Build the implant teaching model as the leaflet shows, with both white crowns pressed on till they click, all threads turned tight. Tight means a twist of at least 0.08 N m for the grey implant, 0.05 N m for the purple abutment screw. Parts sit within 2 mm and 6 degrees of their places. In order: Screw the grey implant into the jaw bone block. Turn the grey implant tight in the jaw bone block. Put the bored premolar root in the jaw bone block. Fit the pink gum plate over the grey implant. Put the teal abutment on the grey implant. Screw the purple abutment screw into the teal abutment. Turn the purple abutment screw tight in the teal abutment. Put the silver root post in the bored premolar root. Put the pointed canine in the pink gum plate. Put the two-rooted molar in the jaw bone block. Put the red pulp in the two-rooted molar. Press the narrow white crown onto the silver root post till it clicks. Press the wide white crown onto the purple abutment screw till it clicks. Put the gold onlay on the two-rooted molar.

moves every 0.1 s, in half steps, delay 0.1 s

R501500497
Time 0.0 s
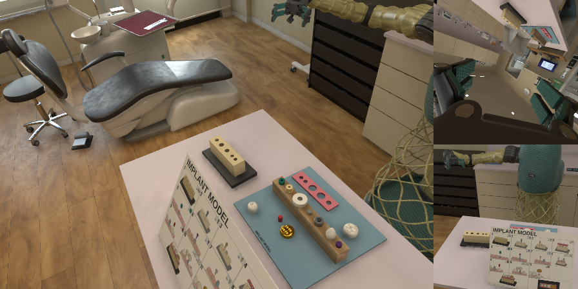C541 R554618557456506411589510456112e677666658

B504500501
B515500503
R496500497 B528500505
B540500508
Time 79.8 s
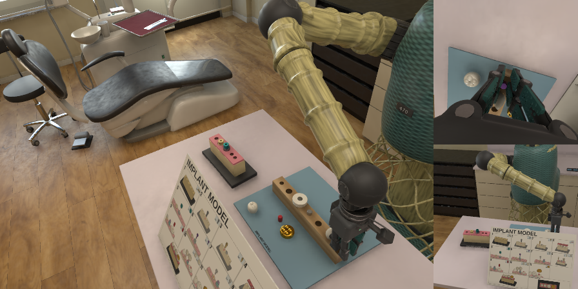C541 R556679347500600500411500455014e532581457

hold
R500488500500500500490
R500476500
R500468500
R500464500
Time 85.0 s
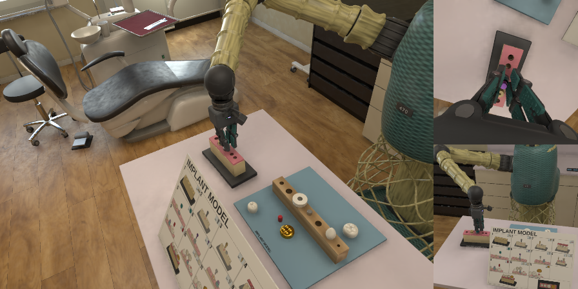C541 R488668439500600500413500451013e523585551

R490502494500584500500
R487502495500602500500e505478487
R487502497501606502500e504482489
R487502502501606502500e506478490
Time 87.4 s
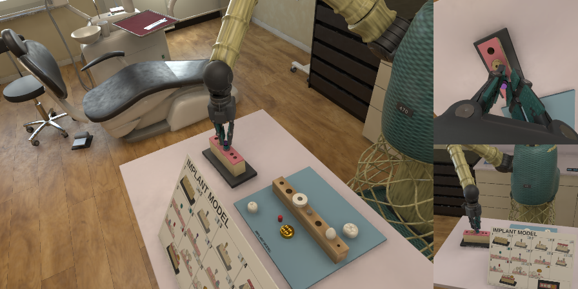C541 R486668446500600500599500485013e539550535

R501500497500500500510e509488487
Re505490488
hold
hold
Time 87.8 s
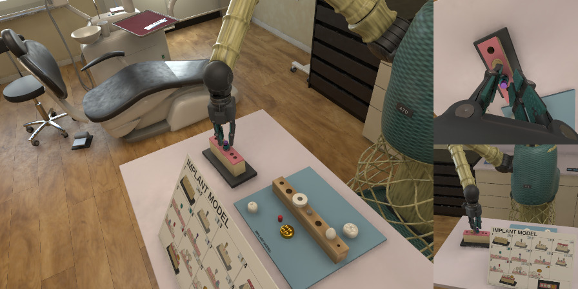C541 R486668445500600500599500485024e540548533

R498500501500492500500
R495498498500454500500e486524521
R491498495500412500500
R487500497500394500500e469550537
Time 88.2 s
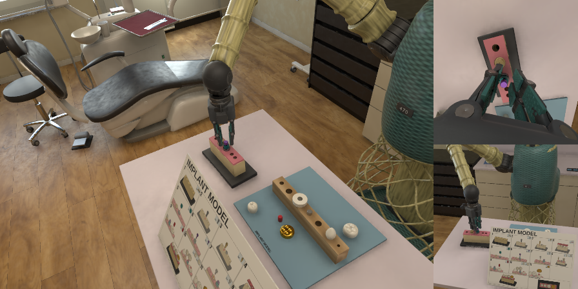C541 R485668445500600500598500520024e537552537

R488500493500390500500e468554534
R493500490499392498500e473548527
R496500488499396498500e478544520
R498500487500396500500e479542517
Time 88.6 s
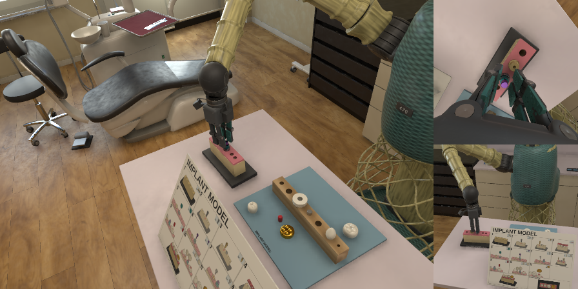C541 R483668443500600500551500586024e531563543

R499500489500394500500e480538514
R500500491500396500500e483534515
R505500491500396500500e485534514
R507500492500396500500e487534513
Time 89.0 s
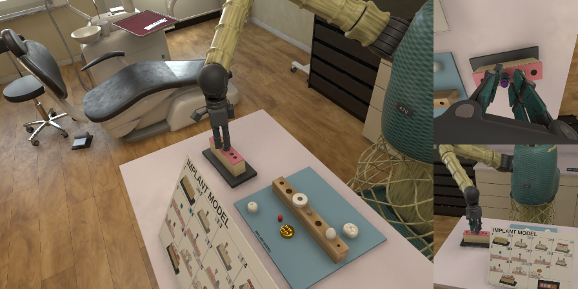C541 R483668441500600500473500596024e527571546

R505500493500396500500e488532512
R506500495499396498500e490528512
R507498496499396498500e491528513
R508500498500396500500e491528513
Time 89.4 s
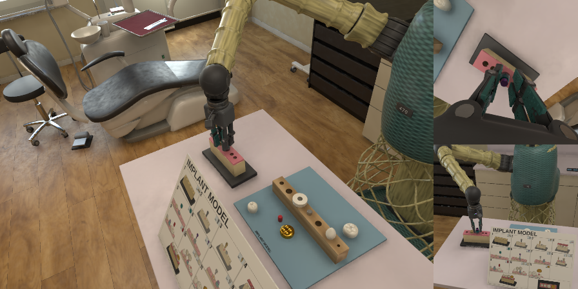C541 R485668440500600500412500548024e525578549

R507500501500396500500e492526515
R507500501500396500500
R507500501500396500500e494526514
R506500504500396500500
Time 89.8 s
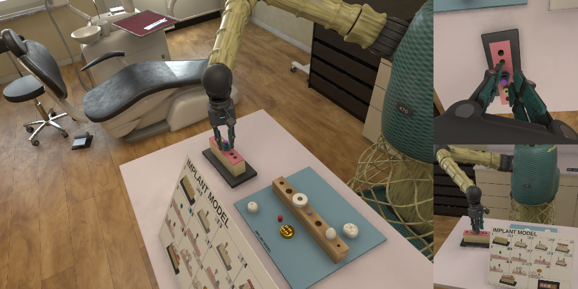C541 R486668440500600500405500470024e523583552

R502500504499398498500e495526513
R502500504500400500500
R502502504500400500500e494524510
R501498502500400500500
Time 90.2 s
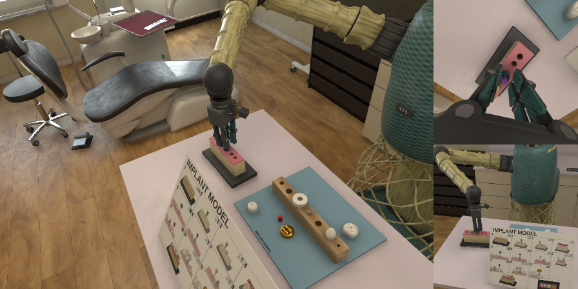C541 R487668441500600500453500412024e522589554

R499500503500400500500e495522507
R499500503500400500500
R498500501500400500500e496522504
R497498499500400500500
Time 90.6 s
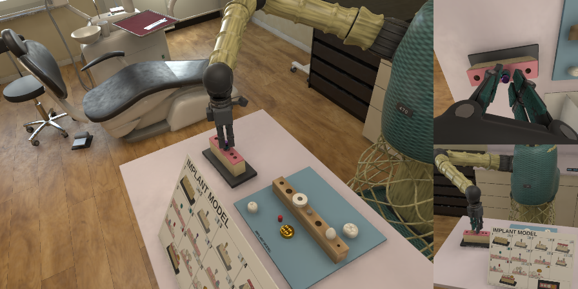C541 R486668442500600500528500404024e522593556

R498500501502402499500e495520503
R497498499500402500500
R499502498500416500500
R501500497500454500500e497510499
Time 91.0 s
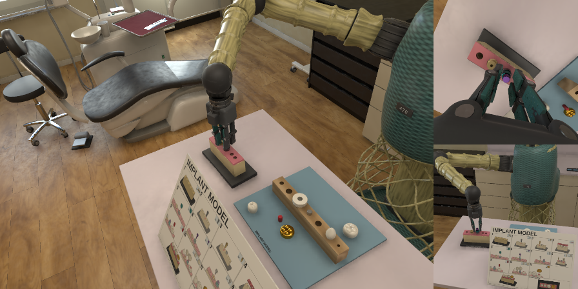C541 R485668442500600500584500446024e521596556

R502498499500488500483
hold
hold
R499500498500500500500
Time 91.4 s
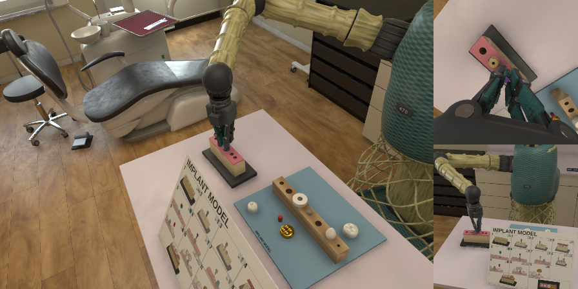C541 R486668442500600500587500451009e521597557

R499500498500516500500
R499500498500558500500
R499500498500590500500e502486495
R499500498500602500500
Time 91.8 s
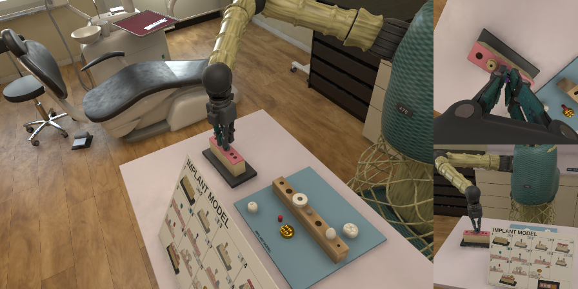C541 R486668442500600500563500422009e521595556

R499500498501604502500e503486496
R499500498501604502500
R499500498500604500500e504480496
R499500498500604500500
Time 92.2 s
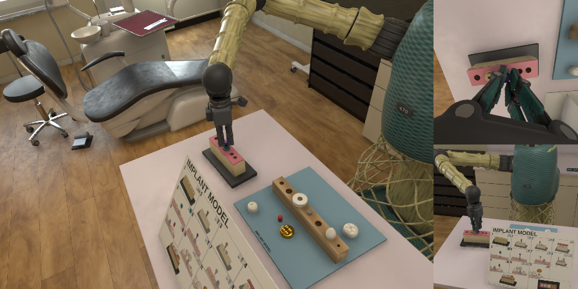C541 R486668442500600500489500401009e522591555

R499500498501604502500e505480493
R499500498501604502500
R499500498500604500500e505480493
R499500498501604502500
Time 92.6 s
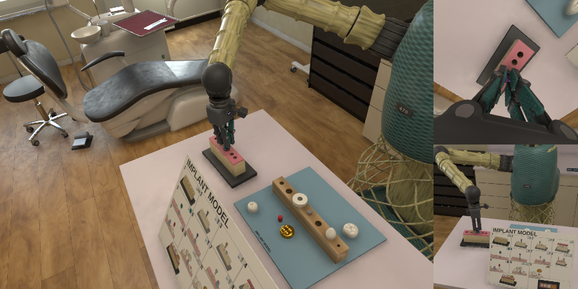C541 R486668442501600500421500438009e523586554

R499500498501602502500e507474492
R499500498501602502500e505480493
R499500498500604500500
R499500498500604500500e508472489
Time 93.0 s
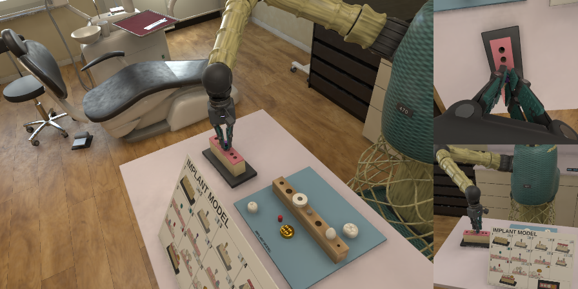C541 R486668442500600500401500512009e525581552

R499500498501604502500
R499500498501604502500e509472487
R499500498501602502500
R499500498500602500500e510470484
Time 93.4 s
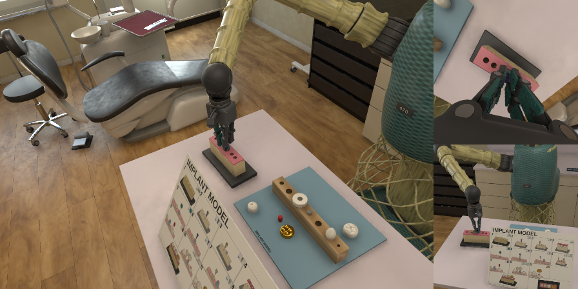C541 R486668442500600500439500579009e527575549

R499500498500604500500e510470484
R501500497501604502500
R501500497503602501500e513464478
R501500497500602500500
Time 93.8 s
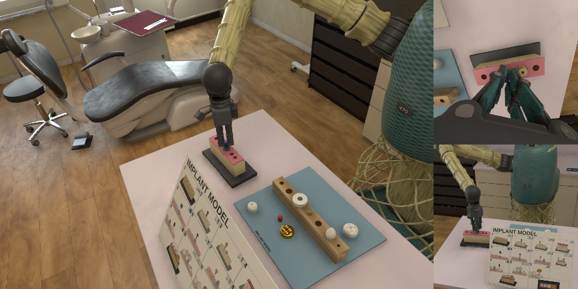C541 R486668442500600500513500599009e529567545

R501500497500602500500e515464477
R501500497501602502500e515464472
R501500497501602502500
R501502497500602500500e521458465
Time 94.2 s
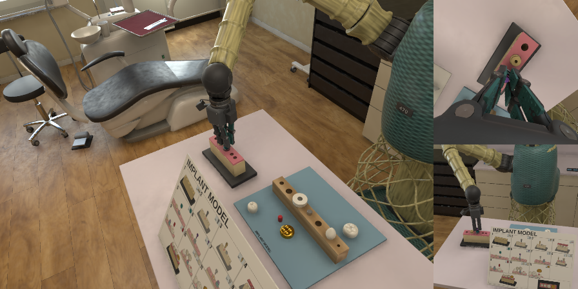C541 R486668442500600500580500560009e533559540

R501502497500602500500e520460463
R501502497502602499500e523458460
R501502497502586499500
R501502497501546502500e512480479
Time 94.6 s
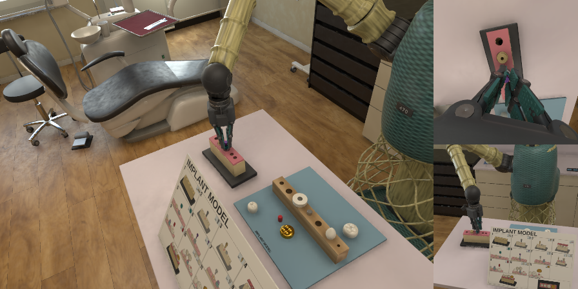C541 R486668442501600500600499491009e538550532

R501500497501514502500
hold
R501500497500498500500
R501500497500498500515
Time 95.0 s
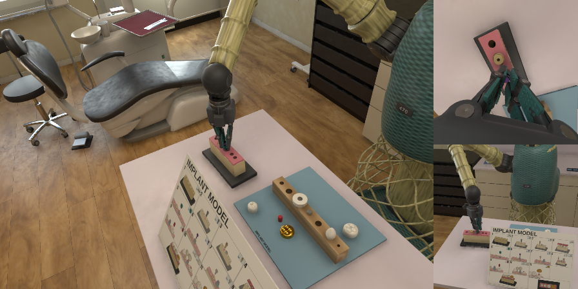C541 R486668442500600500599500484009e538549531

hold
hold
hold
R500500500500482500500
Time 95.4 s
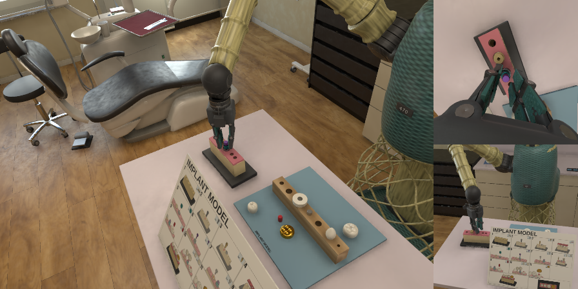C541 R486668442500600500599500485024e538549531

R500500500500442500500e486526525
R500500500500410500500
R501500502500400500500e476544541
R502500499500398500500
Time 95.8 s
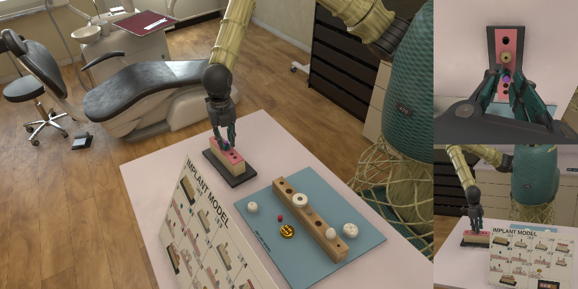C541 R486668442500600500591500542024e534556538

R500500500499398498500e478544533
R499500498499398498500e480546532
R500500500500398500500
R500500500500398500500e485538523
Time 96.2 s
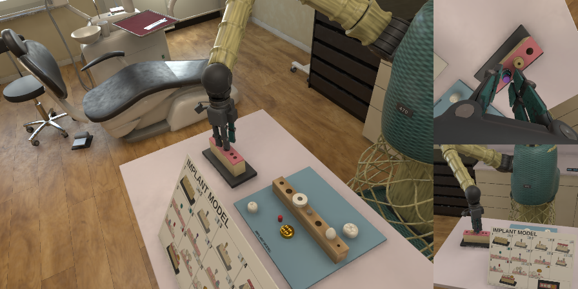C541 R486668442500600500534500594024e530565544

R502498499500398500500
R500502500500398500500e486536521
R500500500499398498500
R500500500499398498500e487534515
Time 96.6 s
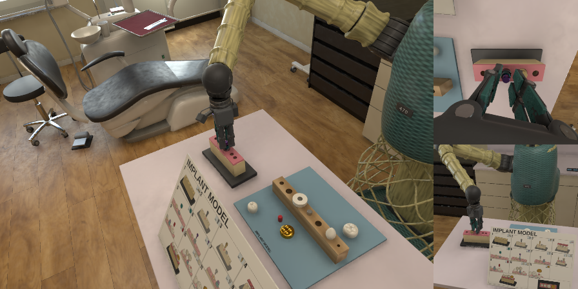C541 R486668442500600500457500590024e527573548

R501500497500396500500e487534515
R502500499500396500500
R502500499500398500500e490528512
R500500500500398500500
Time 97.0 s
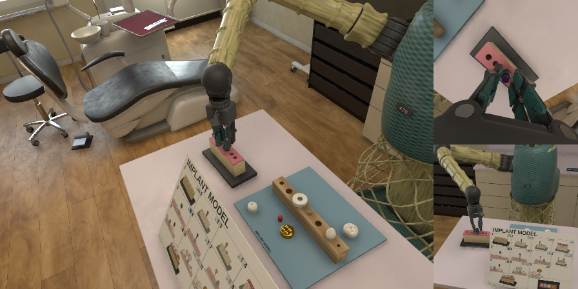C541 R486668442500600500406500533024e525580551

R500500500500398500500e492528511
R499498498500398500500
R502500499500398500500e493526508
R502500499500398500500
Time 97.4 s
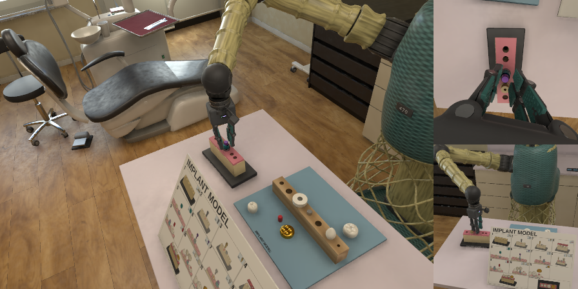C541 R486668442500600500410500456024e523585553

R500500500500398500500e493526508
R500500500500398500500
R500500500499398498500e495522507
R502500499500398500500
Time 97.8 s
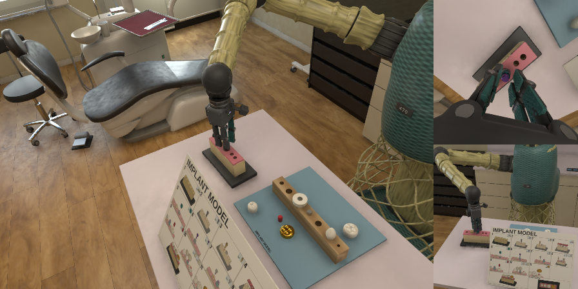C541 R486668442500600500467500405024e522590555

R501500497500398500500e495520503
R502500499500396500500
R500500500500396500500e496520504
R500498500500398500500
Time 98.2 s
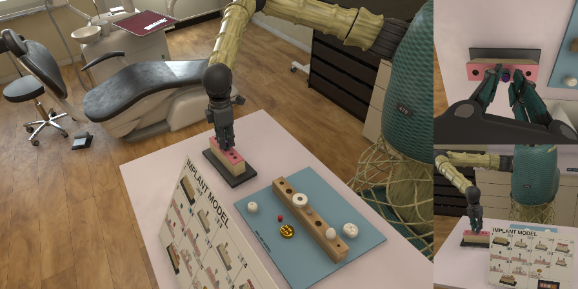C541 R486668442500600500545500411024e521594556

R500500500500398500500e495520503
R502500499500414500500
R502500499500454500500
hold
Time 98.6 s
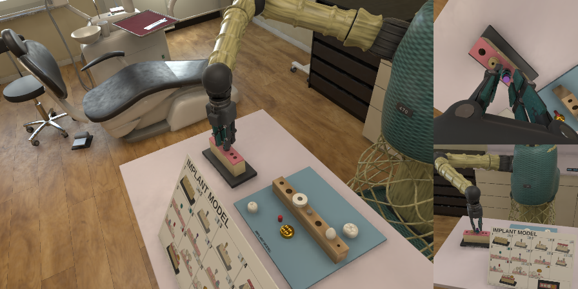C541 R486668442500600500587500451024e521597557

hold
R500498500502502499482
R500498500
R501500497500500500500
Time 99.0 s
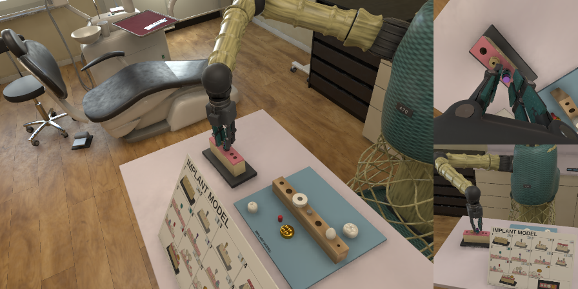C541 R486668442500600500587500451011e520597556

hold
R499500498500502500500
R499500498500536500500e501500502
R499500498498578501500
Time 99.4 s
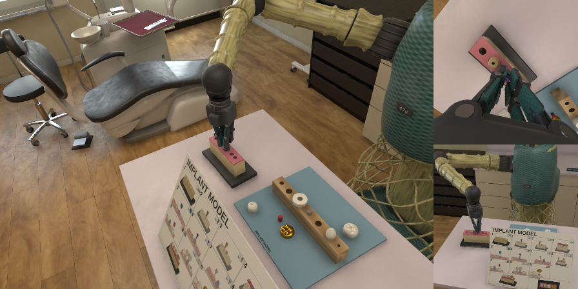C541 R486668442500600500581500441009e520597556

R499500498498598501500e504486498
R499500498501602502500
R499500498501604502500e504482496
R499500498501604502500
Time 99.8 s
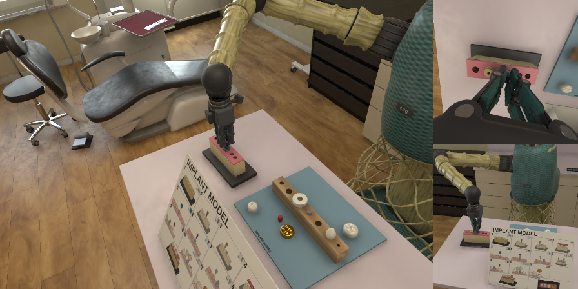C541 R486668442500600500518500402009e521593555

R499500498501604502500e504482496
R499500498501604502500
R499500498501604502500e504480496
R499500498501604502500
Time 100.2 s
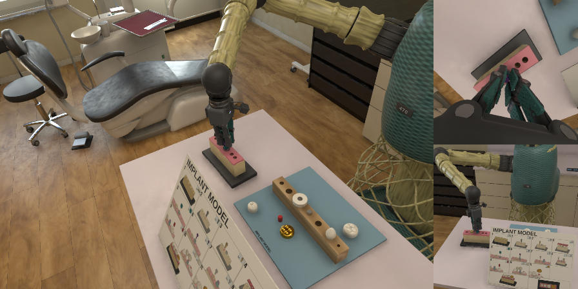C541 R486668442500600500442500418009e522589554

R499500498500602500500e505478493
R499500498501602502500
R499500498501604502500e507478492
R499500498501604502500
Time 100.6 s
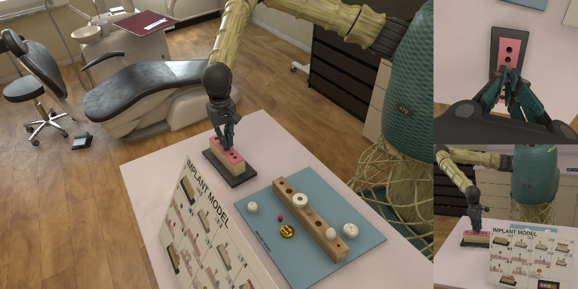C541 R486668442500600500401500483009e524584553

R499500498501602502500e506476490
R499500498501602502500
R499500498500604500500e508474489
R499500498500604500500
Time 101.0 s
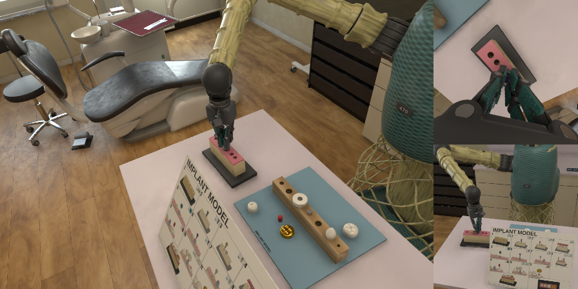C541 R486668442501600500419500558009e526578551

R499500498501602502500e511470486
R501500497501602502500
R499500498501604502500e512468483
R501500497501602502500
